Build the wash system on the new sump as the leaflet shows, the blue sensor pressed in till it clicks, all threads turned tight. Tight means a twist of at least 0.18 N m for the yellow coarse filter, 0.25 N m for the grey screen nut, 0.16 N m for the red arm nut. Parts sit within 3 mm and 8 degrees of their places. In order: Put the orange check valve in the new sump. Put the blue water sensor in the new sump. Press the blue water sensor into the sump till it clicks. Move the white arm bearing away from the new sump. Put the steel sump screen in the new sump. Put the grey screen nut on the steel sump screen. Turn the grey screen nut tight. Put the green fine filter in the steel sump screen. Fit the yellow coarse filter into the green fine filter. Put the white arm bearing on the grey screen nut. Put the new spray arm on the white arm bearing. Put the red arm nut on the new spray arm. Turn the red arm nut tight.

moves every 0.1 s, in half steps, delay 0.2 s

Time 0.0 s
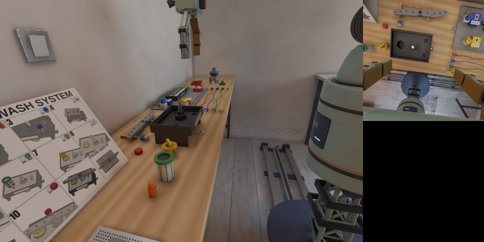C523 R512515449500600500529500596176e590347419

hold
B500503500
B500511500
B500523500
B500534500
B500544500
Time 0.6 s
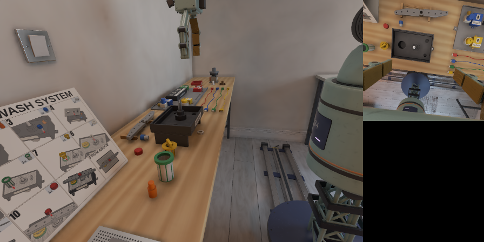C523 R511515447500600500529500596176e590347417

B500551499
B500556499
B500560499
B500562500
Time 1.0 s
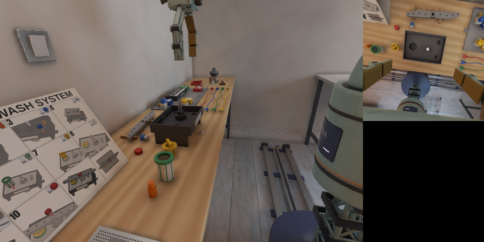C523 R506515428500600500530500596176e584347400

B500562500
B500559499
B500553499
B500546500
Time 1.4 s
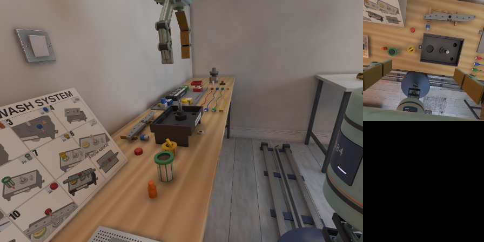C523 R498515402500600500530500596176e577347374

B500538500
B500528500
B500517500
hold
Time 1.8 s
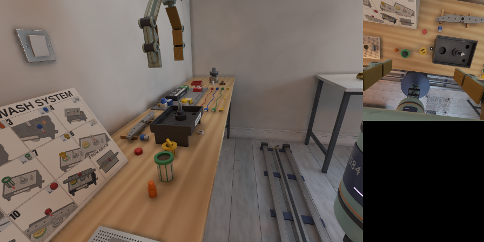C523 R492515384500600501530499595176e570347355

hold
hold
hold
hold
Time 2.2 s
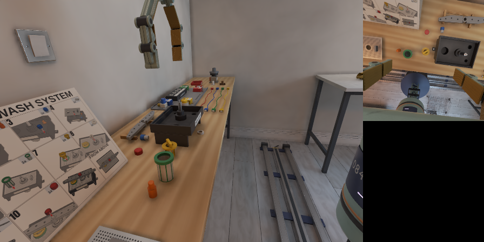C523 R491515382500600500530500595176e569347350

hold
R500504500
R500514500e500514500
R500528500e502530499
R500542500e500542500
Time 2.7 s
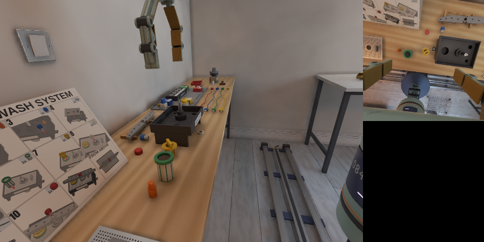C523 R491516382500600500530500595176e569347351

R500550500e496546501
R500552500e494546502
R500546500e498542501
R500540500e500540500
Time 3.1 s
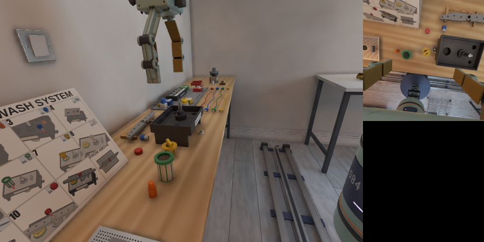C523 R491526382500600500530500595176e568356351

R500540500e502540499
R500542500e500542500
R500540500e502540499
R500540500e502540499
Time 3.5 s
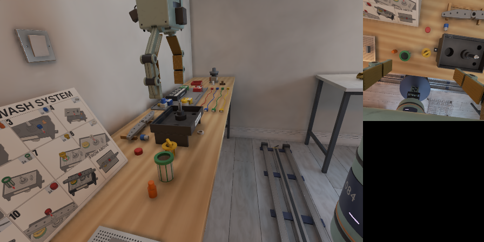C523 R491535382500600500530500595176e568365351

R502540499e502540499
R500540500e502540499
R500534500e504540499
R500526500e509534497
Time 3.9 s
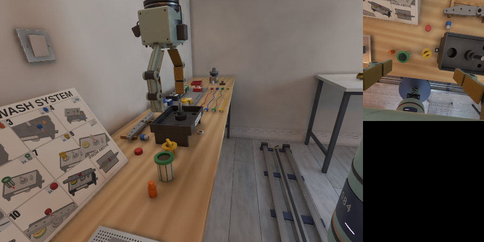C523 R491544382500600500530500595176e568374351

hold
hold
hold
hold
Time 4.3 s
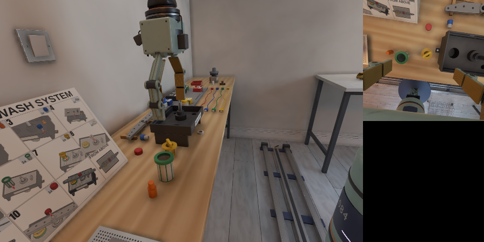C523 R491548382500600500530500595176e569381351

hold
R499510496500496500460
R497522492500492500460
R495542487500484500460
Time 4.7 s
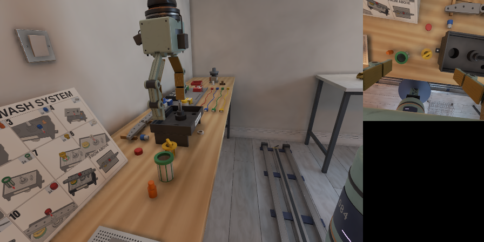C523 R491548382500600500529500596176e569380351

R493558481500478500500
R488568472500474500460
R485562463501470502460
R481544452501470502460
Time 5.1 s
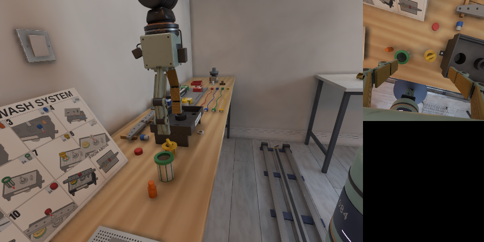C523 R490558378501600500516500599143e563383352

R479526440501472502460
R476512432499472503460
R473504429498472501460
R472498427498472501460
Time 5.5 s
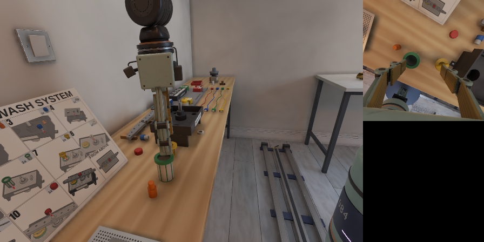C523 R486567367501600501494499600102e554387348

R471500425498472501460
R473504431496474501471
R475510437496476501500
R482516449496482501500
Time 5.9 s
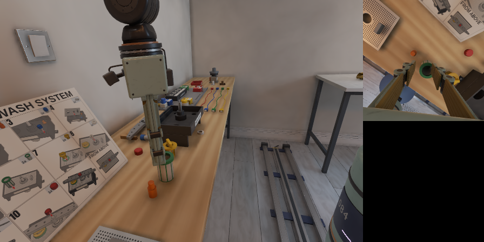C523 R480567351500600502473498596044e550388340

R487522464496488501500
R492522484
R499516496
R500510500498500501500
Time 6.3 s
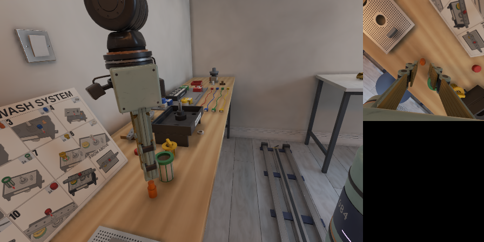C523 R477571341500600501461499592037e546390334

R500504500
hold
hold
hold
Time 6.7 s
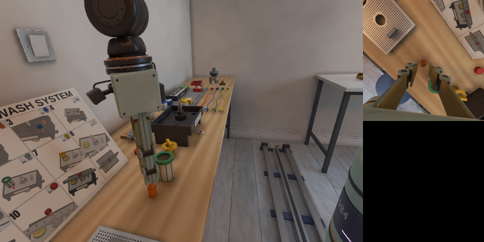C523 R477573341500600500461500592037e544392334

R500508500
R500518500
R500528500
R502532499
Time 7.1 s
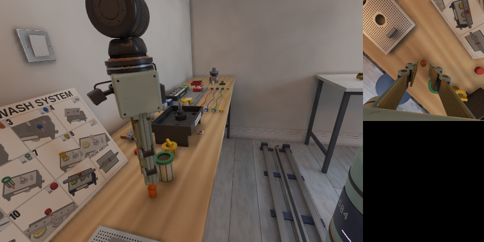C523 R477574341500600500461500592037e544392334

R500526500
R500516500
hold
hold
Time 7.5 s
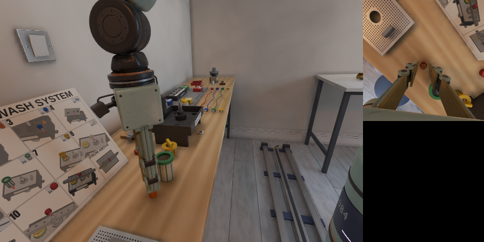C523 R477580341500600500461500592037e539395335

hold
R500500500500500500475
hold
hold
hold
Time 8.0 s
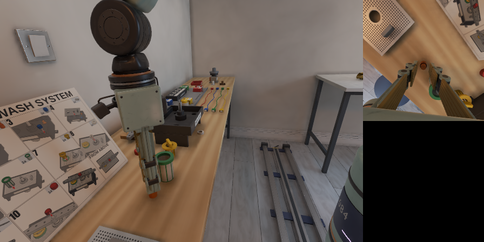C523 R477580341500600500461500592037e539395335

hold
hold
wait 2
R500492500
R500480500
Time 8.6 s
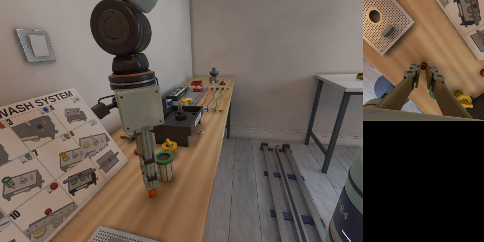C523 R477580341500600500461500592015e539395335

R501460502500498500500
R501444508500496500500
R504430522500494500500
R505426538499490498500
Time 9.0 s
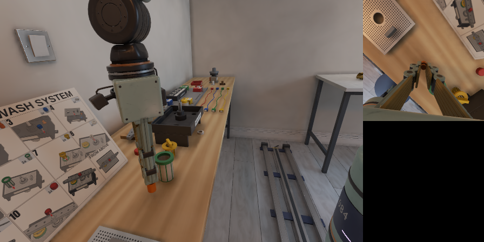C523 R477576341500600500460500592015e542393335

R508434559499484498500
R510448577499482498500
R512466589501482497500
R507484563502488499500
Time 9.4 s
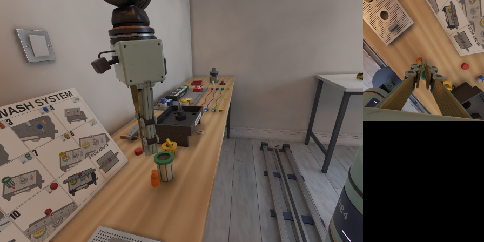C523 R478560349499600500453500588012e554386338

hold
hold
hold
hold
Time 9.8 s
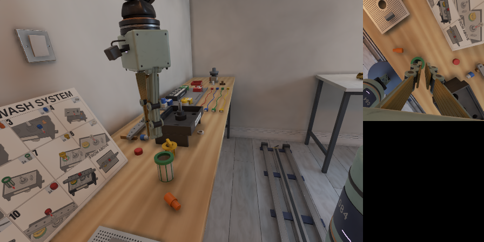C523 R479556361499600499445501584012e558384344

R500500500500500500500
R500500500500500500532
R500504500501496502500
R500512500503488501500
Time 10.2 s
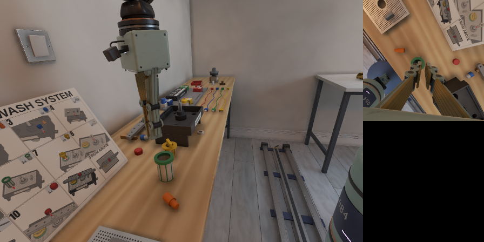C523 R479556361500600500445500584012e558384343

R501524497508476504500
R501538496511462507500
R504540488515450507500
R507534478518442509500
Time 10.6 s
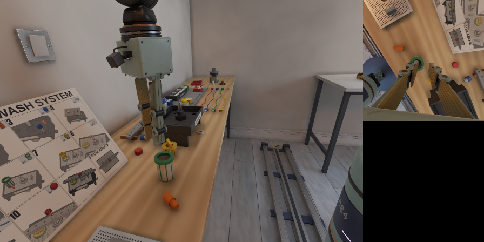C523 R479560361497600503435496576042e557385343

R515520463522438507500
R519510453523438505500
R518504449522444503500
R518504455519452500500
